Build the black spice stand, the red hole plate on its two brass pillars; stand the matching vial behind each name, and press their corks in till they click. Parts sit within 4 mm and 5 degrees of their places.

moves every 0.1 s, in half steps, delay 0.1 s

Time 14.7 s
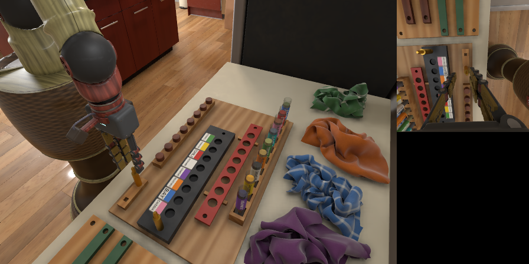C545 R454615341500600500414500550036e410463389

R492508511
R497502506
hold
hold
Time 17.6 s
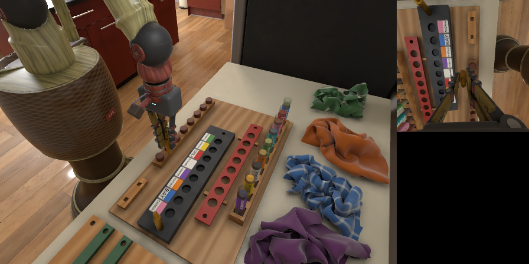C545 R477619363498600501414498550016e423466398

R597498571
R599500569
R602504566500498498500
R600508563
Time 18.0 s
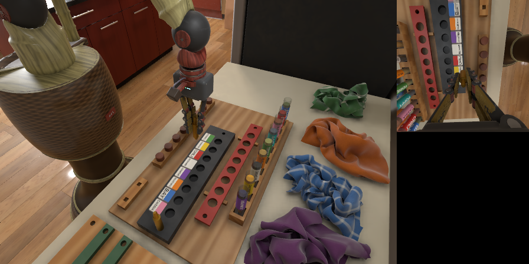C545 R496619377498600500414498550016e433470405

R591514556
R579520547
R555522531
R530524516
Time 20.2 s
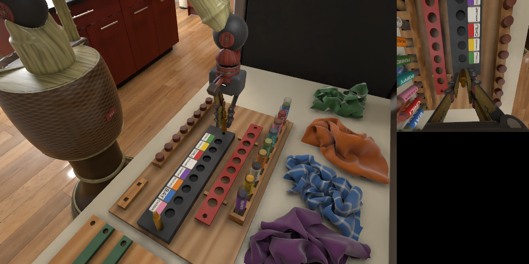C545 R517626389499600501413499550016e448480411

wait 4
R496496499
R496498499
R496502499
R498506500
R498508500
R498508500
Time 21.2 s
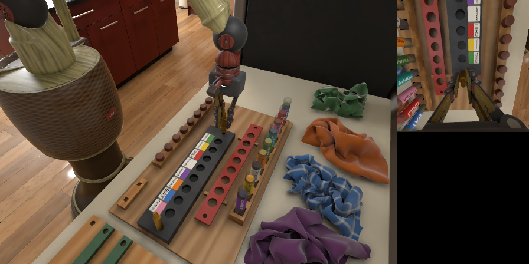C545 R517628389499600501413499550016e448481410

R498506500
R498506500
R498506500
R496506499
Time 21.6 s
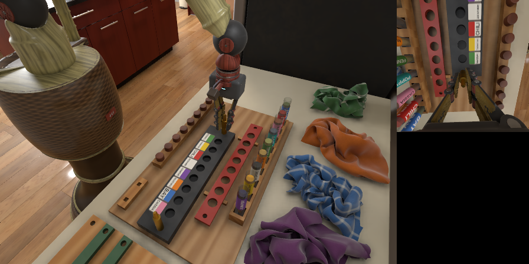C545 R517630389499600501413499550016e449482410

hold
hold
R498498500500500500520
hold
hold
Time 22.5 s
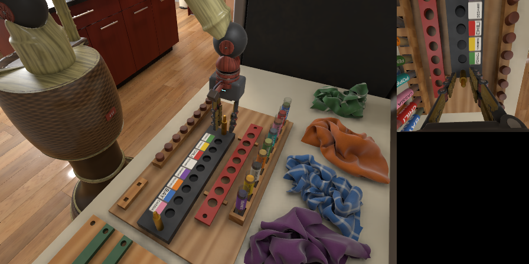C545 R517631389499600500413499550036e449483410

hold
R496482497500500500518
R496464497
R498436500
R497420495
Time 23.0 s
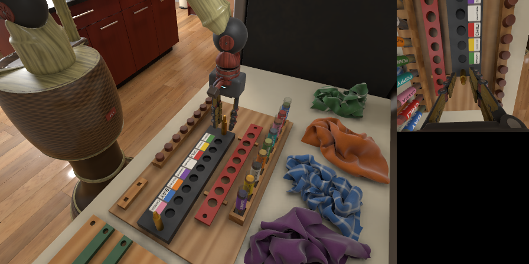C545 R517627389499600500413499550036e448481410

R501422464500500498500
R499442429
R504474401500502500500
R510502392
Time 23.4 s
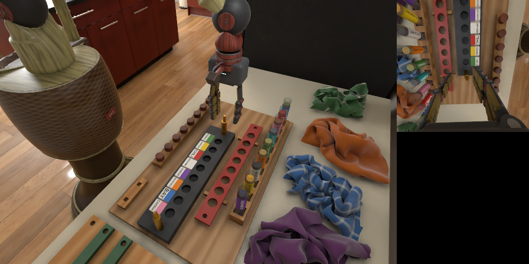C545 R517614380500600500413499550054e443475409

R513532397
R515548409
R514562435498500498500
R514564460
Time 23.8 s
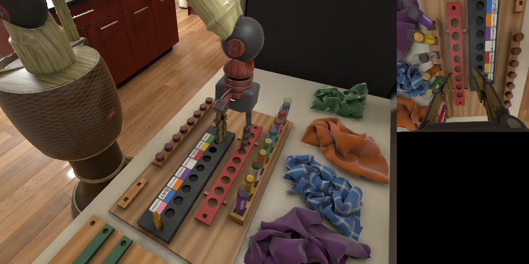C545 R520621360499600501414498550054e446483398

R508552481
R503536494
R500518500
hold
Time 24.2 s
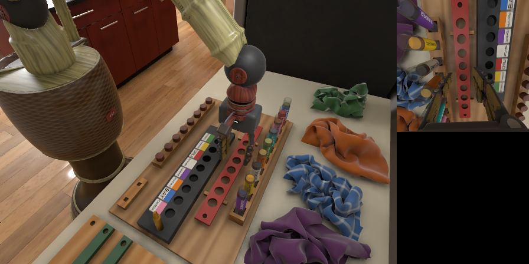C545 R522631356500600501414499550054e450491393

R498498502498500500500
hold
hold
hold
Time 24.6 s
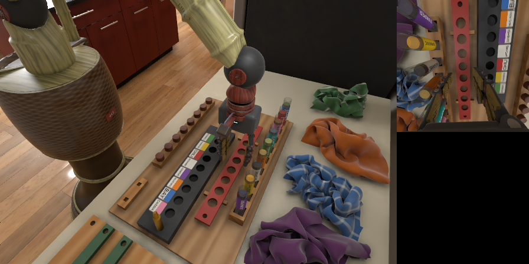C545 R522631356500600500414500550054e451492393

hold
R500496502
R499496504
hold
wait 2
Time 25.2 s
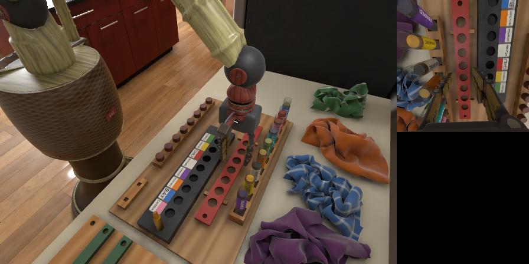C545 R522631357500600500414500550054e451492394

R498518502
R498540502
R495550503
R498538500500500500480
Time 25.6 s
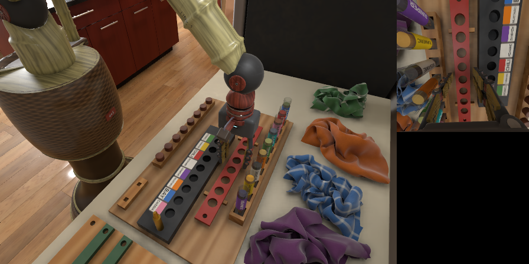C545 R522637357499600500414500550054e452495393

R498520500
R498508500
hold
hold
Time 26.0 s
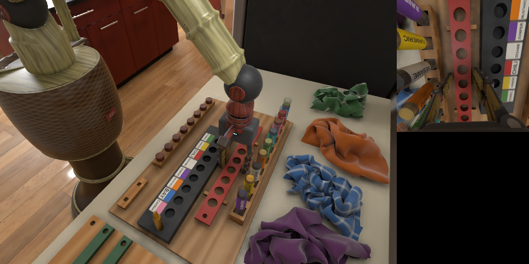C545 R522641357499600500414499550051e454498392

hold
hold
hold
hold
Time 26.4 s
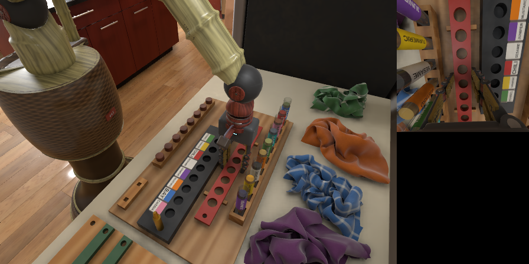C545 R522641357499600500414500550043e454498392

R498480502
R498460500
R494426489
R486402477
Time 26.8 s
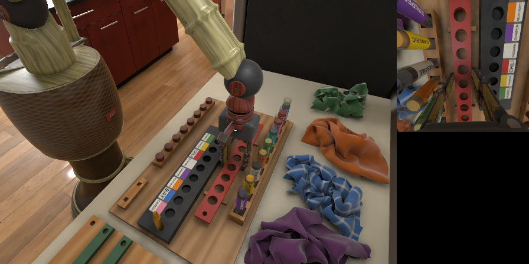C545 R522638357500600500414500550043e453496393

R470392462
R452402452
R424424457500498502500
R405446472
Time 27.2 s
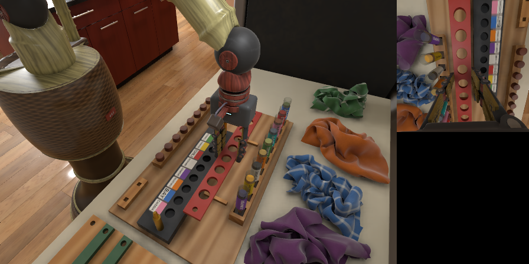C545 R515618349500600500414500550043e444484392

R399476495
R408498513
R436516519
R465522514
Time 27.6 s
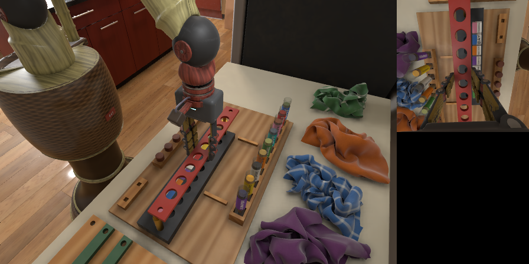C545 R497614348500600499413500550043e433474393

R487516506
R495506503
hold
hold
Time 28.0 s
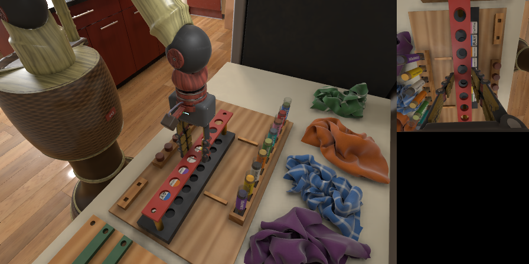C545 R494617349499600499413499550043e432474393

hold
hold
hold
hold
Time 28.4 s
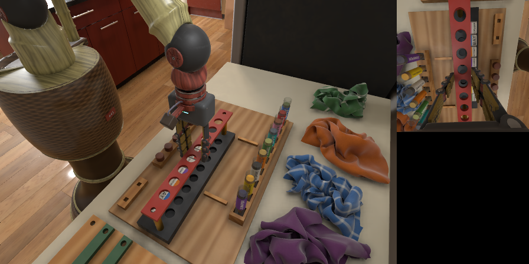C545 R494617349499600499413500550043e432474393

R497498504502500498500
R497506504
R498514502
R500522502
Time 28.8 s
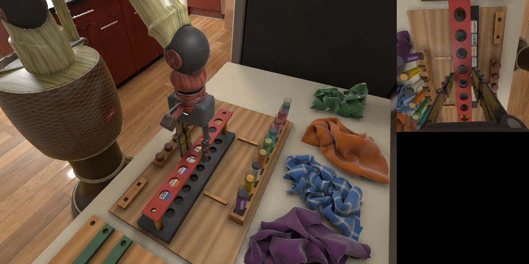C545 R494618350500600500413500550043e432474392

R500526502
R498522502
R498514502
hold
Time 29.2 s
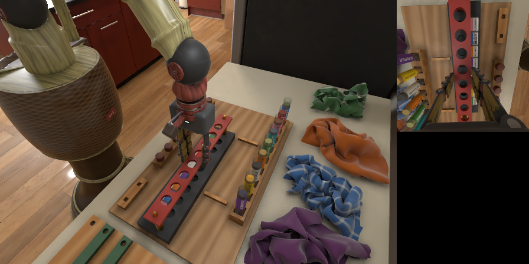C545 R494623349500600501413499550043e434477391

hold
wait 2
R498498502500500500513
hold
hold
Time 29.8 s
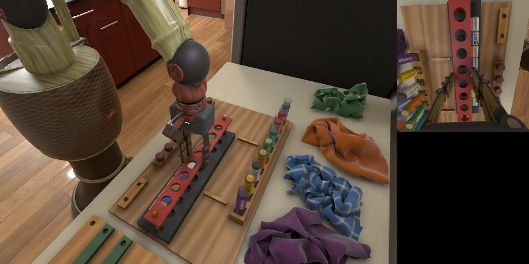C545 R494624350500600500413500550043e434477391

hold
hold
hold
hold
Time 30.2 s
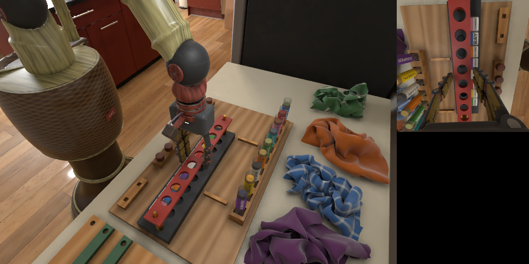C545 R494624350500600500413500550056e434477391

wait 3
R500474502
R504450503500500500483
R523424506
R546418513
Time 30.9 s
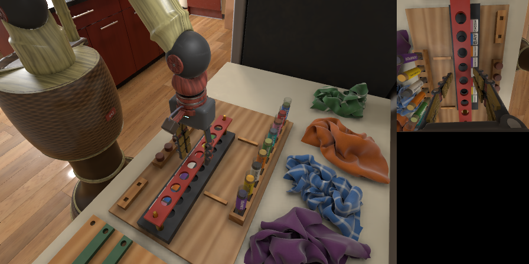C545 R495618350500600500413500550056e433475392

R578428517
R598448518
R608468522
R612478523500502500500
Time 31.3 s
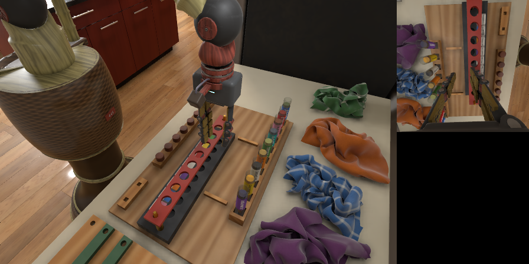C545 R511606353499600500413499550039e436473396

R611486525500502500500
R607494524
R598502520
R582512517
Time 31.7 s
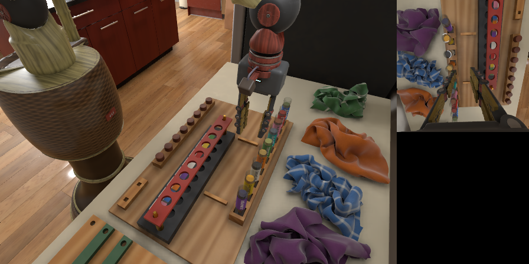C545 R533604357498600500414498550039e448483397

R557516513
R531518506
R512510502
hold
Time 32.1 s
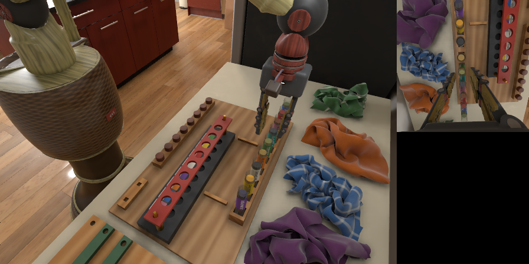C545 R544608359498600500414498550039e456492398

hold
hold
hold
hold
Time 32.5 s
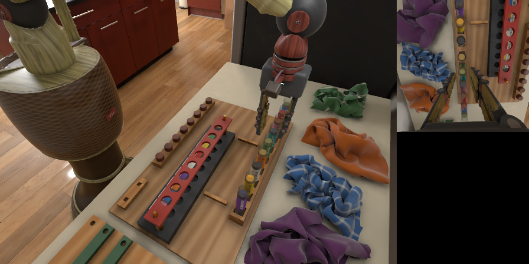C545 R544608359499600500414499550039e457493398

hold
R496522497
R497546495
R497560495
R501546496500500498476
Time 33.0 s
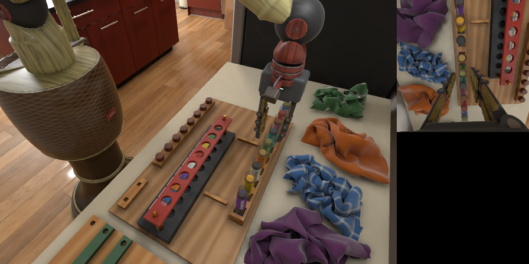C545 R544613359499600500414499550039e458496397

R498526500
R496508501
hold
hold
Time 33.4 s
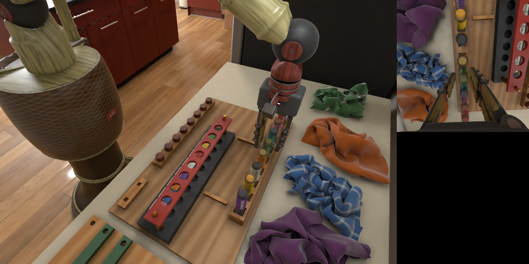C545 R544620358499600501414499550039e459499396

hold
hold
hold
hold
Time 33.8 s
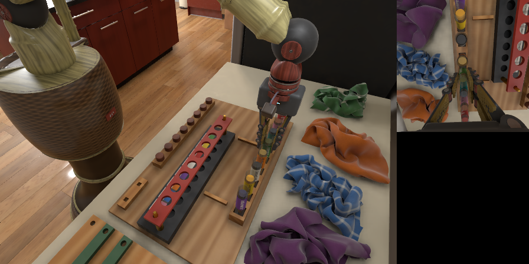C545 R544620358499600500414499550023e459499396

hold
R498464500500500500490
R493430503
R475404514
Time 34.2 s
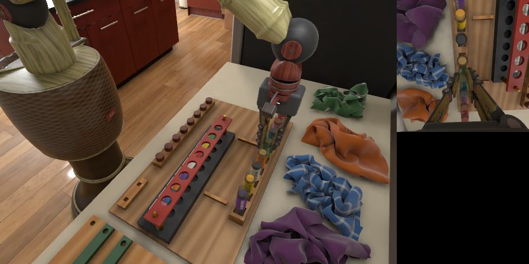C545 R544620358499600500414499550022e459498396

R447408531
R427418543
R418428550
R412450557
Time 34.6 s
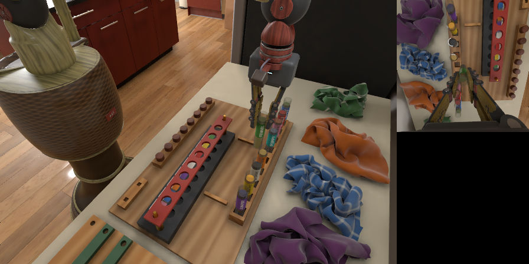C545 R536601363500600500414500550022e449482401

R410468559
R412490555502498502500
R422506547
R443518532
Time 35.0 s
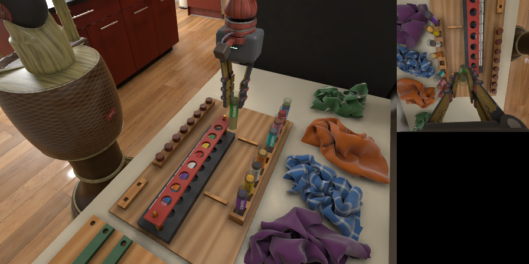C545 R519594374500600500413501550022e436468408

R466520518
R484512507
hold
hold
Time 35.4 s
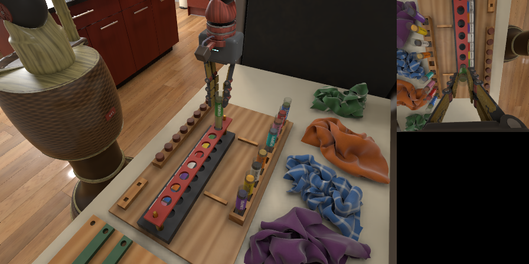C545 R511598379499600500413499550022e433465410

hold
hold
hold
hold
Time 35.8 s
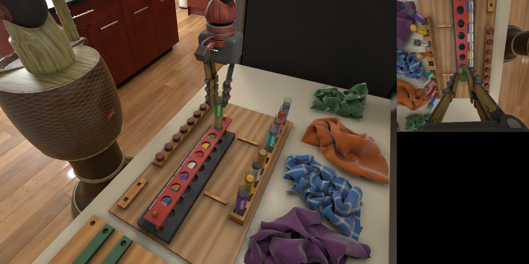C545 R511598379499600500413499550022e432465410

hold
hold
R498498498
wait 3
R496498501
R498504502
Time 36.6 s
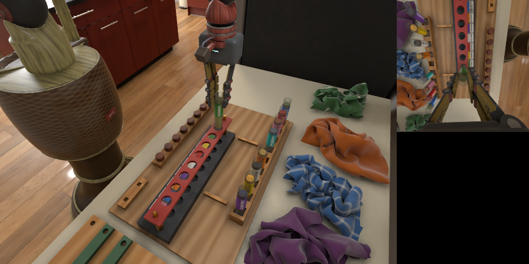C545 R511598379499600501413499550022e433465410

R498522500
R498540500
R498560500
R498566500
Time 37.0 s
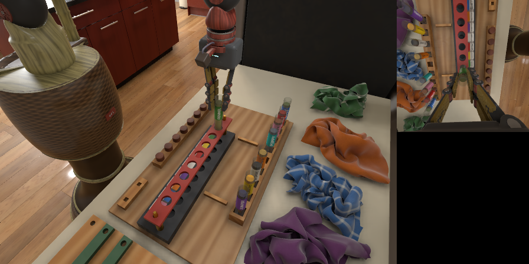C545 R511602379499600501413499550022e435467410

R498562500
R498550500
R496532499
R496520499500500500517
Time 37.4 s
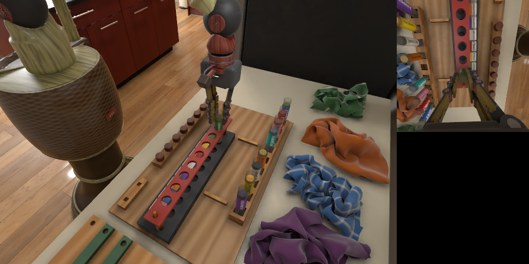C545 R511615379499600501413499550022e440474408

hold
hold
hold
hold
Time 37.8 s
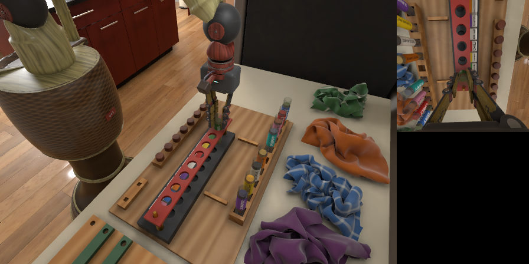C545 R511618379499600501413499550022e441475407

hold
hold
hold
hold
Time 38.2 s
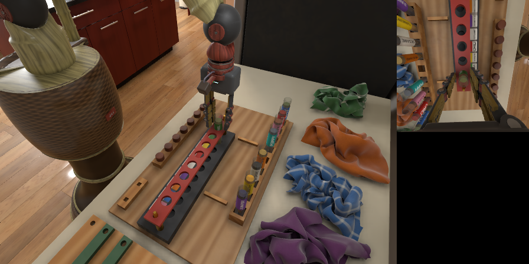C545 R511618379499600501413499550039e441475407

hold
R498456500
R501420492
R511412461
R517444428
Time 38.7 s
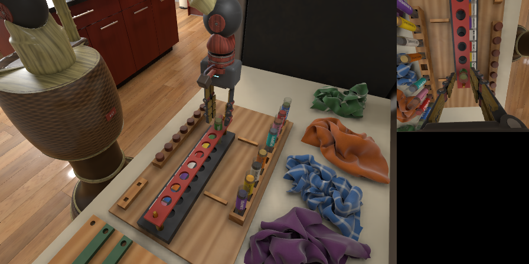C545 R512611379499600500413499550039e438471408

R528470402
R532486392500502500500
R530494392
R528496395
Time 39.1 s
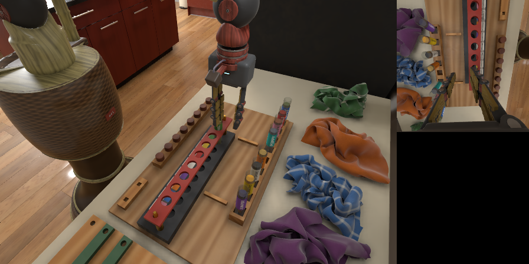C545 R517603362499600501413499550039e439474400

R527498397498500500500
R527504399
R525510409
R522514425
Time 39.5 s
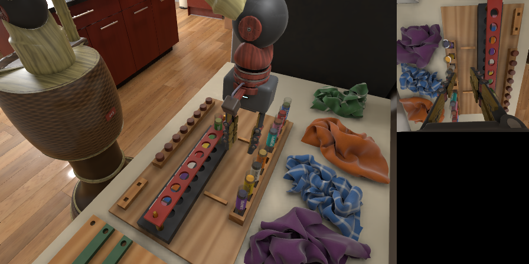C545 R523604341498600501414498550039e444484389

R515516450
R507514473
R502508490
hold
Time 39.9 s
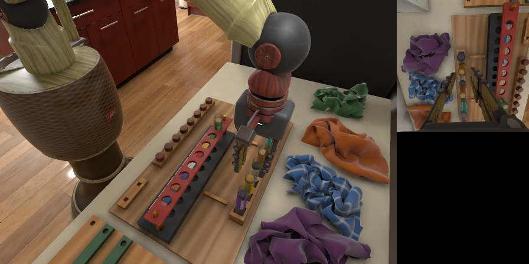C545 R526608329498600501414498550039e448493382

hold
hold
hold
hold
hold
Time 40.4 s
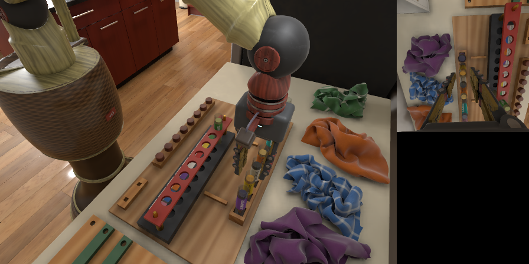C545 R527608329499600500414499550039e448493382

R499494506
hold
hold
hold
R500522502
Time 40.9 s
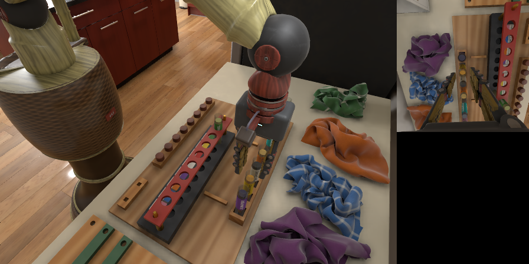C545 R527608329499600500414499550039e448493383

R499546504
R497558506
R500544502500500498476
R498524502
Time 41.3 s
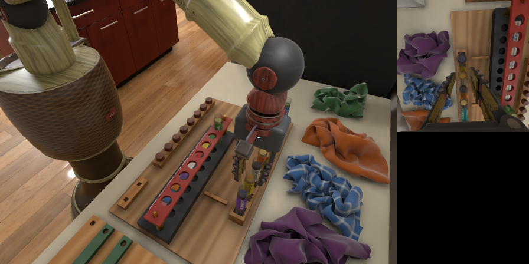C545 R527617329499600501414499550039e450497382

hold
R498498502498500500500
hold
hold
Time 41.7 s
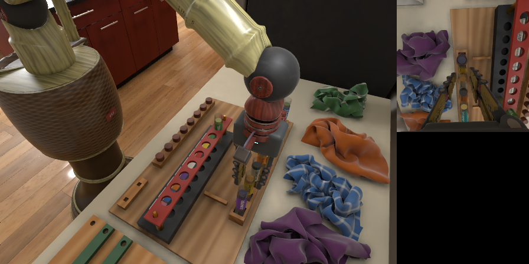C545 R527619329499600500414499550033e450498381

hold
hold
hold
hold
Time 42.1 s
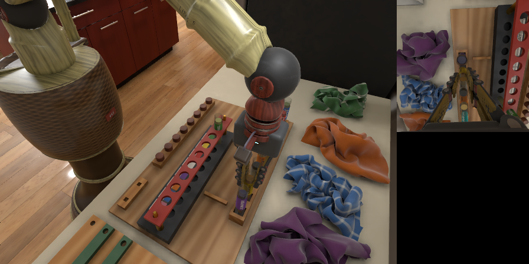C545 R527620329499600500414499550022e450498381

R499464504500500500490
R495430505
R480406521
R460412541
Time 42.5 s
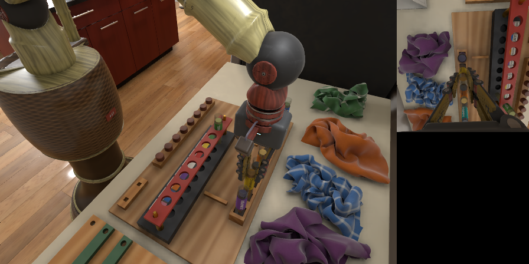C545 R527614329499600500414499550022e449495382

R455426567
R462436582
R472454598
R479464604502498502500
